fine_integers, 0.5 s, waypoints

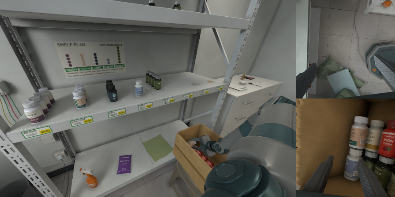R 353 -731 376, 71 -20 -67, -65 17 -74, 55. L 503 549 1105, 0 0 -100, 0 -100 0, 128. Base. Head -40 28. Camera 123 -60 1108, 68 -57 -46, -64 -77 0
35300,-73136,37623,-15172,19826,-8801,5468,50311,54916,110510,31416,10,-25,12800,0,0,0,-6997,4803

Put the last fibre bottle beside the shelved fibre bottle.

40282,-74515,28576,-15874,20800,-7566,4494,50323,54902,110510,31409,11,-11,12800,-10,-11,1,-6994,4804
